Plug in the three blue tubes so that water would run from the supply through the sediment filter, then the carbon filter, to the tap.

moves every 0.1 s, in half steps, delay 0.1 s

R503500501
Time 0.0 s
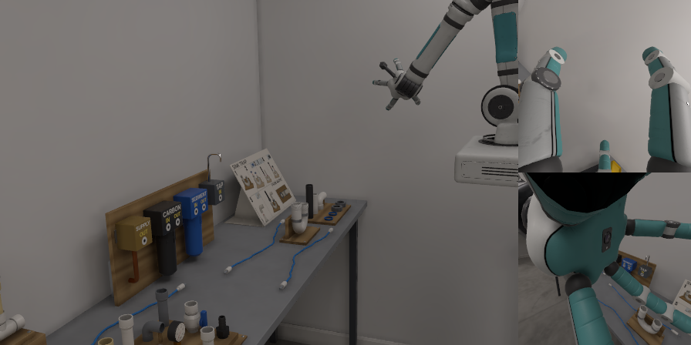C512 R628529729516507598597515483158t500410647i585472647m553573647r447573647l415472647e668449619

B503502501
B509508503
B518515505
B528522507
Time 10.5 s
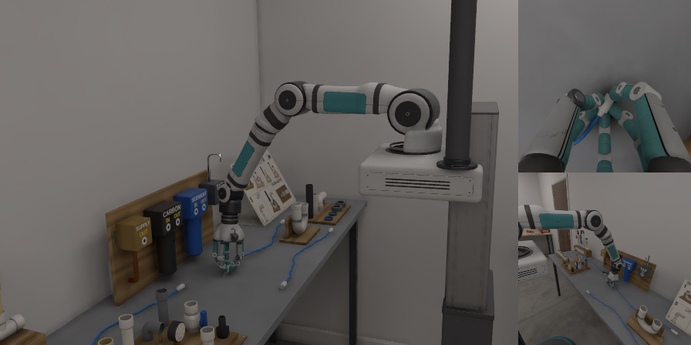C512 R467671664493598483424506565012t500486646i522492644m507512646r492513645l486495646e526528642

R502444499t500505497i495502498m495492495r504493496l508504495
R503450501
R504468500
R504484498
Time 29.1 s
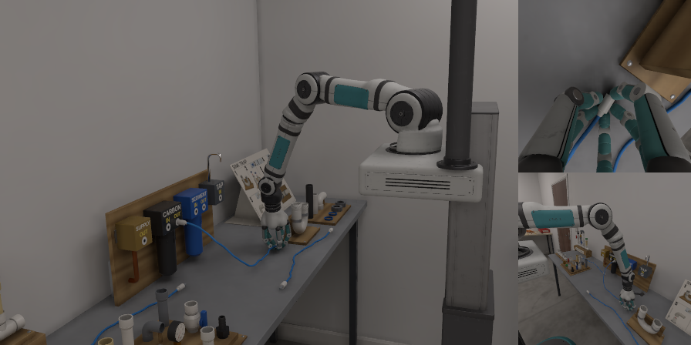C512 R511672713508598517574505433018t500484647i526492647m509513647r489514647l483495647e543524662

Rt500505500m500500499l500500499
Rt500503498i495501498m496495496r505494497l506502497
Rt500506496i490503496m493490493r508489494l512504494
Rt500509494i485504494m490486491r510486492l516505492
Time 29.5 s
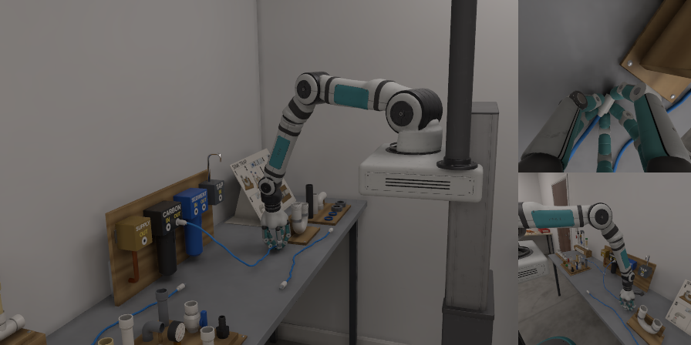C512 R511672713508598517574505433016t500486647i526492646m509512647r490514647l484495647e543524662

hold
hold
R504494498i487504494
R504484498
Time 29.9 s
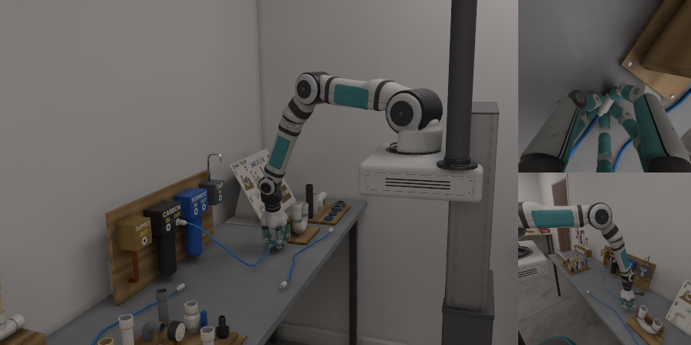C512 R511671713508598517574505433013t500487646i521493645m507511647r491513646l486494647e543523662

R504464498t500508496i491503496m492488492r507489493l512505493
R502446499r507489493
R502448499l512505493
R501464497
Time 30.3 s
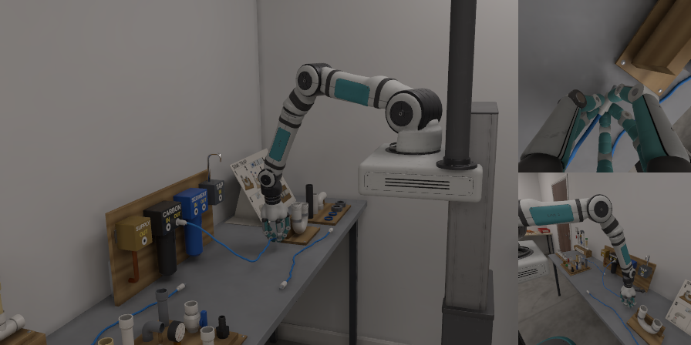C512 R511662713508598517574505433012t500486646i521492645m508511647r492512646l486494646e544515660

R501482497
R500492500
hold
hold
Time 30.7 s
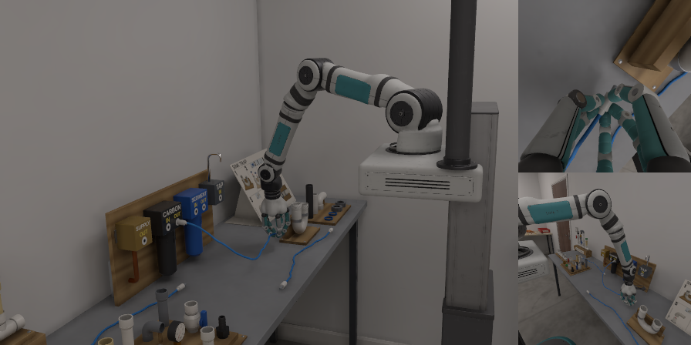C512 R511660713508598516574505433012t500486646i521492645m508511647r492512646l486494646e545513660

R502490499504494498500
R499480498506486495500t500518488i478508486m484478481r515478482l525509482
R494464496513476491500t500530476i463513469m475466461r524466463l539514462
R491454496521464489500t500537465i455516453m471460443r528460445l546517445
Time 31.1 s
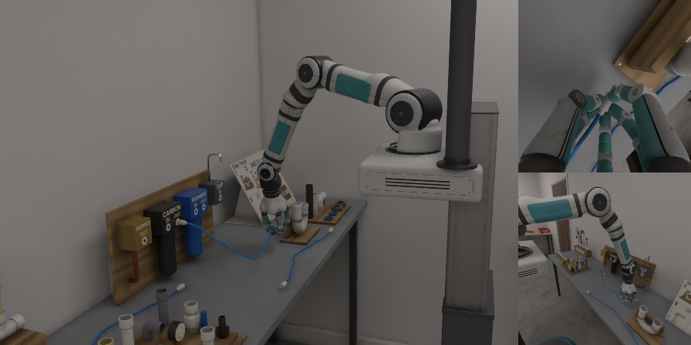C512 R510655713510597523581506442010t500487645i521492645m507511646r493512646l487495646e544510658

R485450496525456487500m472460443l545517445
R480448496526450489500t500537465i453516450m471460440r527460443l545516443
R475452499525450492500t500537465i453516448m471459439r527460442l546516442
R473456500523452493500t500537463i453516446m471459437r528459440l546516440
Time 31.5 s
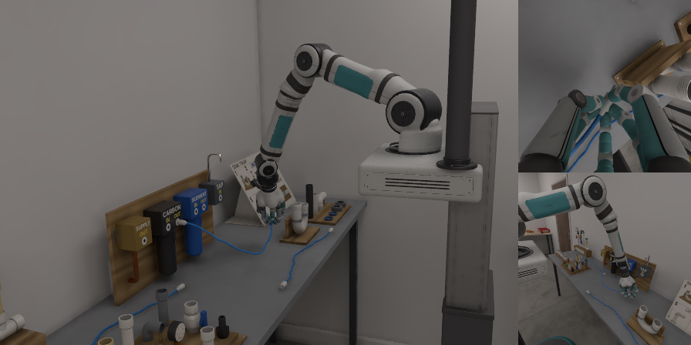C512 R506644713505590544597507476009t500488645i521493646m507511646r493512645l488495645e542501651

R471460501522452496500i452516445m471459436r528459439l546516439
R470462502520452499500t500538463
R468464503516452501500
R466466504514452502500
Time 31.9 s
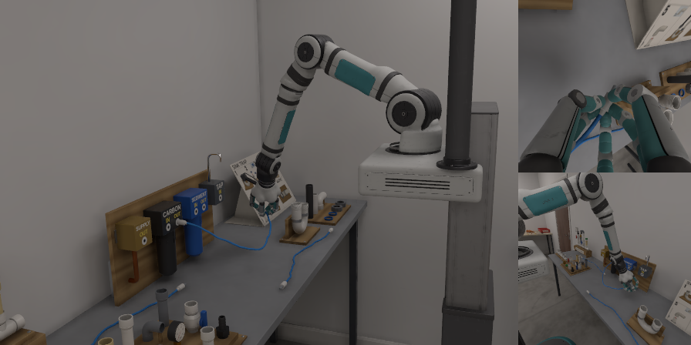C512 R498636714488582555599506513009t500488644i521493646m507510646r493512645l488495645e543495647

R465470506512454501500
R463472507510456502500
R462474508511456504500
R460478509510456502500
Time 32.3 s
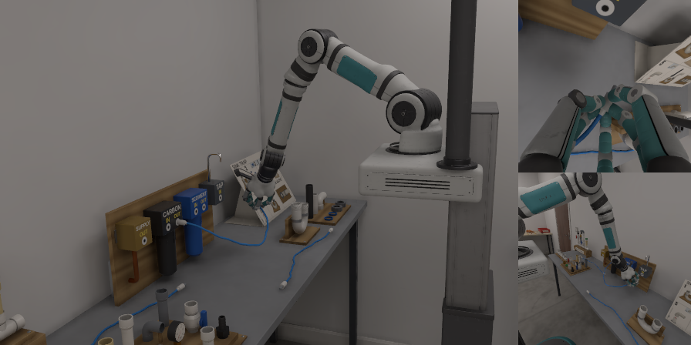C512 R489630715468577555589505546009t500488644i521493646m507510646r493512645l488495645e546492648

R458482510509458500500
R459486512509458500500
R457492513508458498500
R460496513508464498500
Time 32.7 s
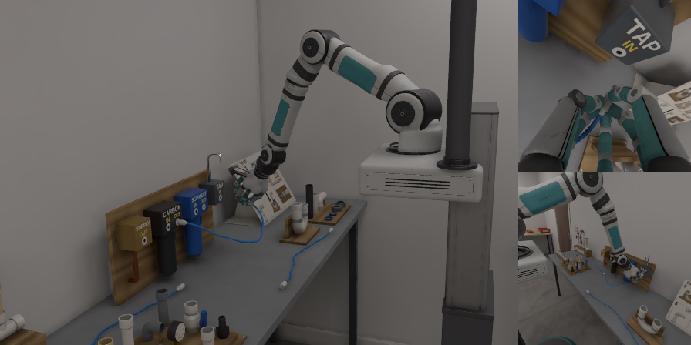C512 R478627718452574547570500572009t500488644i521493646m507510646r493511645l488495645e547494651

R471500510506476499500
R483500506504486498500
R494498501502492499500
hold
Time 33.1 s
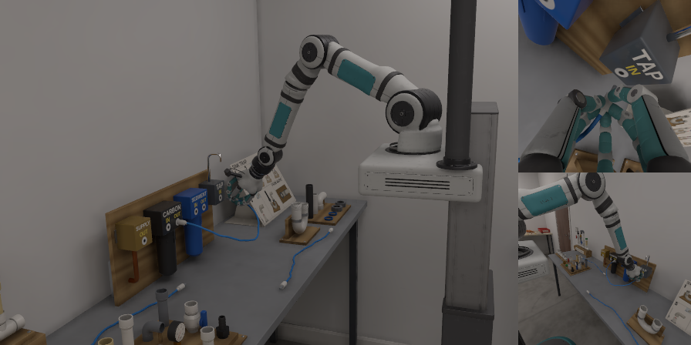C512 R474628719447574543560497580009t500488644i521493646m507510646r493511645l488495645e547496653

hold
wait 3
R500498500
hold
hold
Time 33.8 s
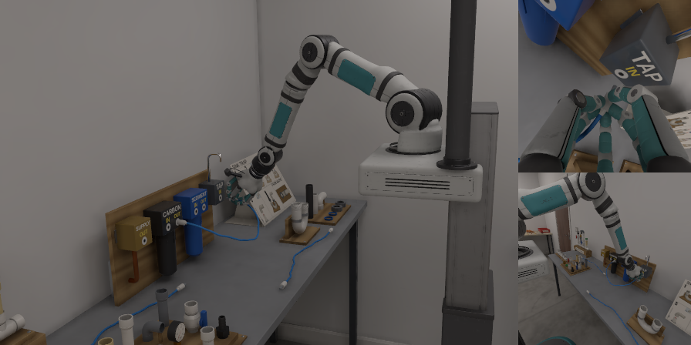C512 R473627719447573543560497580009t500488644i521493646m507510646r493511645l488495645e547496653

hold
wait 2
R492498502502502504500t500535468i455515452m472461445r526461448l544516448
R484498504503502505500t500531474i459514461m474463454r524464457l540515457
R482500504503502505500t500526480i464512470m477467464r522468467l536513467
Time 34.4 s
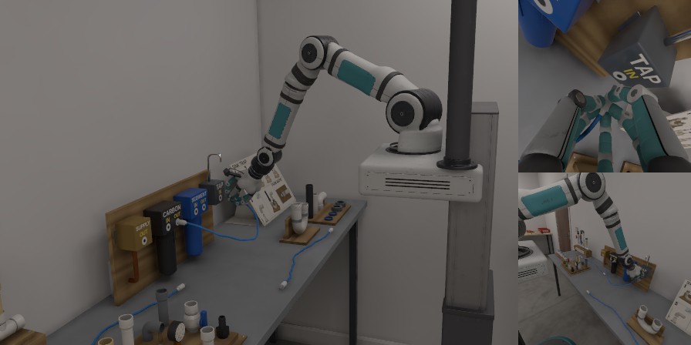C512 R471627720446572544561497579009t500488645i521493646m507510646r493512645l488495645e546497653

R483500506503502505500t500522485i470510478m480472473r518473475l530511475
R487498504t500518488i474509482m482475478r516476480l526510480
R490498503501500502500t500517489i476508484m484477480r514478482l524509482
R496500504t500516490i478508486m485478482r513479484l523509484
